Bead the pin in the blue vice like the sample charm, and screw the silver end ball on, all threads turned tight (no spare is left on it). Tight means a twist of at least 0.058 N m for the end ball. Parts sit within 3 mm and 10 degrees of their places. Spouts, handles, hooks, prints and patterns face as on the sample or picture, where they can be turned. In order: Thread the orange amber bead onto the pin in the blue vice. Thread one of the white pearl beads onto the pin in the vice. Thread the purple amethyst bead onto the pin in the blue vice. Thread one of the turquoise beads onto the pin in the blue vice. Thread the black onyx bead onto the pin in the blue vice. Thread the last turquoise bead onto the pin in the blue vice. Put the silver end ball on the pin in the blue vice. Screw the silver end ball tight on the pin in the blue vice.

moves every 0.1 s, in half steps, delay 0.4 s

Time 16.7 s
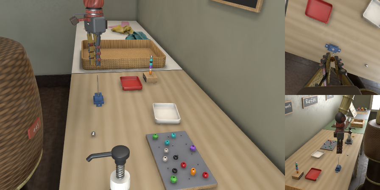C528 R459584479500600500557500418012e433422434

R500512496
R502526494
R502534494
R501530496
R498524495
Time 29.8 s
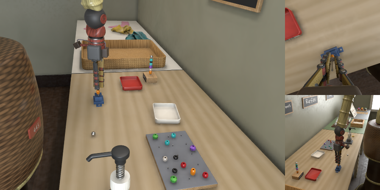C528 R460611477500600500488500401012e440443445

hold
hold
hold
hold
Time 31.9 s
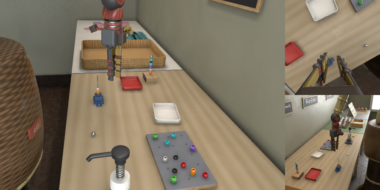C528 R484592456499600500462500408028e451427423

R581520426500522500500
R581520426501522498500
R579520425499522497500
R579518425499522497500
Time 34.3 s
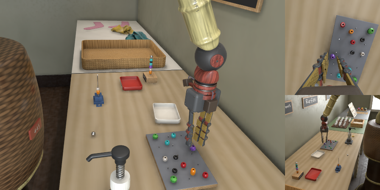C528 R549617397500600500410500456028e493458386

R498502499
hold
hold
R499496497500500500472
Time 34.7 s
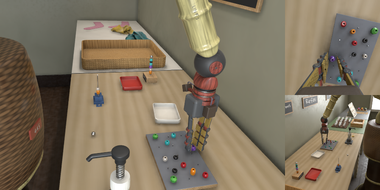C528 R549621397500600500410500456028e494462387

hold
R496498499
R496498499
hold
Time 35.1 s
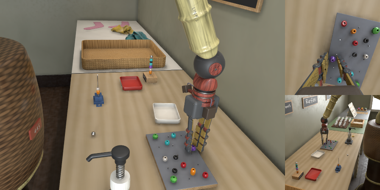C528 R549621397500600500410500456028e494462387

hold
hold
hold
hold
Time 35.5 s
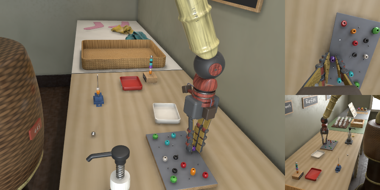C528 R549621397500600500410500456018e494462387

hold
R498486499
R498474499
R496458500
R490446505
R473442520500498500500
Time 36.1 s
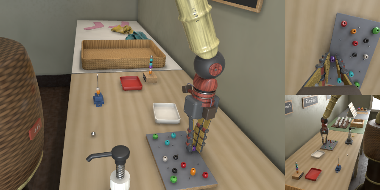C528 R549621397500600500410500456018e494461387

R454446536
R434456557499496502500
R423466569
R415472573
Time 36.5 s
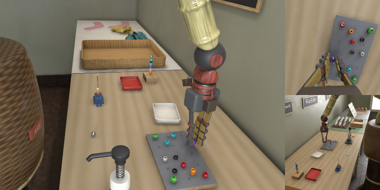C528 R548612398500600500410501456018e490453388

R416472571502498501500
R416470571502496501500
R416470571
R418470572
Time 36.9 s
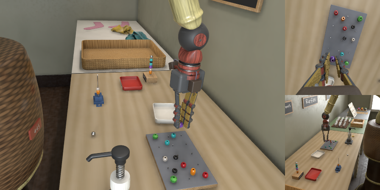C528 R534604411500600500411500454018e481443397

R415472573501498503500
R417472574501496503500
R417470574502496501500
R418470572
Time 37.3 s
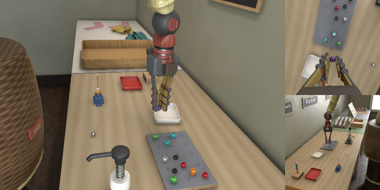C528 R514598428501600500412500452018e470435406

R415470573502498501500
R415472573501496503500
R415472573
R417472574501498503500
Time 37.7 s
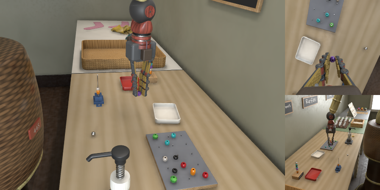C528 R499593442501600500413501450018e458429416

R418474572
R422480567502498501500
R428486561502496501500
R443490551
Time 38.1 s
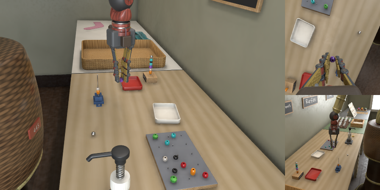C528 R482588458501600500414500448018e446424424

R455492541501498503500
R468496529501498503500
R478498518
R486500508
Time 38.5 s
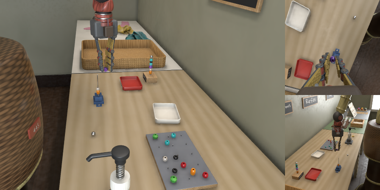C528 R466584472501600500416501447018e436423430

R493500502
R498500499
R499500497
hold
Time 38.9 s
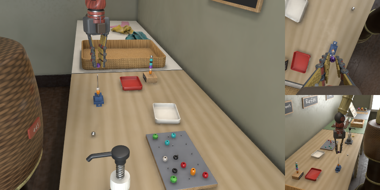C528 R460584477500600500416500446018e434423432

hold
R498496499
hold
hold
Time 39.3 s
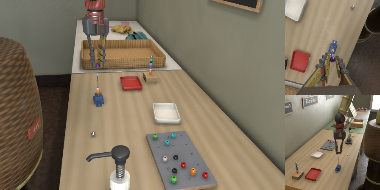C528 R460585478500600500416500446018e434424433

hold
R497508497
R497522497
R497528497500498500500
R499526497
R499520497
R497514497501500498500
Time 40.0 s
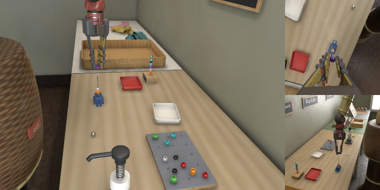C528 R460588477500600500416500446018e434425434

R497510497
R497510497
R498514499
R498518499
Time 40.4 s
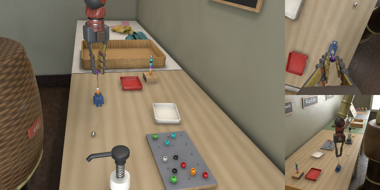C528 R460593477500600500416500445018e436429436

R496526499
R497534497
R498538499
R498536499
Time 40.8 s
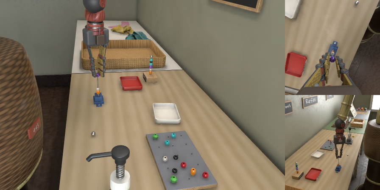C528 R460597477500600500416500445018e437432438

R497528497
R497520497500500500510
R499508497500500500508
R499502497
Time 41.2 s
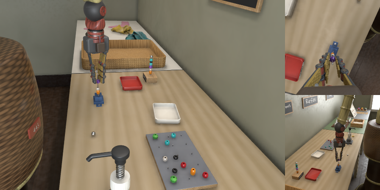C528 R460606477500600500416500445018e439438442

hold
hold
hold
hold
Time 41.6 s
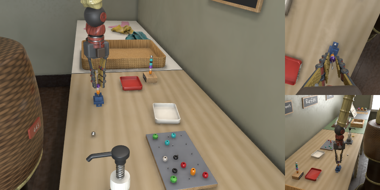C528 R460608477500600500416500445023e439441443

hold
R496482499
R496466499
R499446497
R500432496
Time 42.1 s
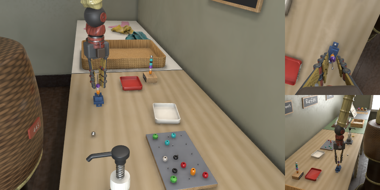C528 R460608477500600500416500445026e439441443

R509420486500496500500
R522420474500492500500
R545448448500488500500
R563486428500486500500
